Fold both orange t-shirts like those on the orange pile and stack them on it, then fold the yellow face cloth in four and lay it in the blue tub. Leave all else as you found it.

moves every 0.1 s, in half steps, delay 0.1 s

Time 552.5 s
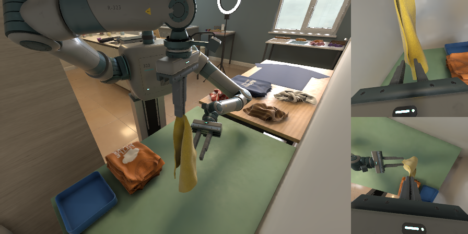C535 R502568352499600500445500416002e417504359 L516622357461526412410511543030e599622477

hold
hold
hold
hold
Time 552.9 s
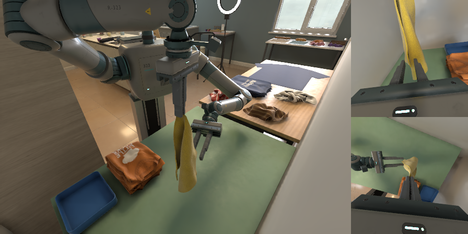C535 R502568352499600500445500416002e417504359 L516622357461526412410511543030e599622477

hold
hold
hold
hold
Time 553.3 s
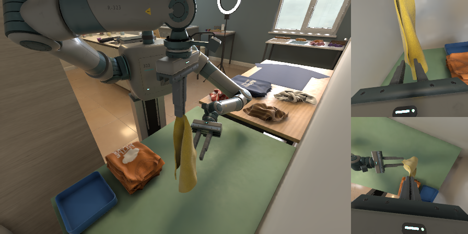C535 R502568352499600500445500416002e417504359 L516622357461526412410511543030e599622477

hold
hold
L498500501500500500492
L498502501500500500483
L498504501
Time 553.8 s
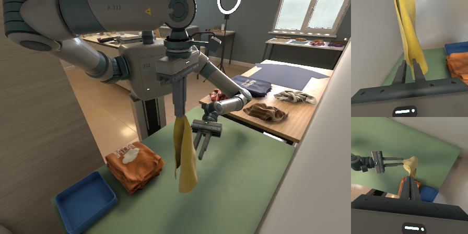C535 R502568352499600500445500416002e417504359 L516622357461526412410511543013e599622477

L498504501
hold
hold
L498500501
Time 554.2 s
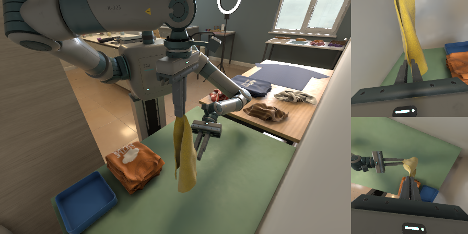C535 R502568352499600500445500416002e417504359 L516623357461526412410511543013e598623477

L500500500500500500493
L500498500500500500493
L498498501500500500495
hold
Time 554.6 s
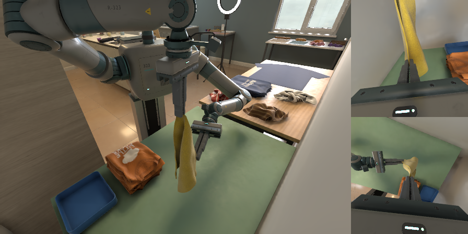C535 R502568352499600500445500416002e417504359 L516623356461526412410511543003e598623477

L499498503
hold
hold
hold
hold
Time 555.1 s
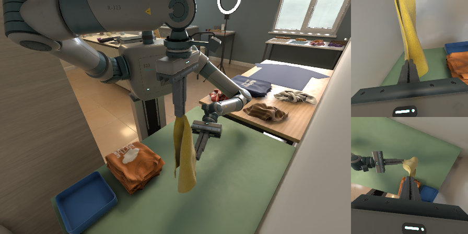C535 R502568352499600500445500416002e417504359 L516623356461526412410511543003e598623477

hold
hold
hold
R499500503500496500500 L502496508501500497500
R497500504500490500500 L509496516506500494500
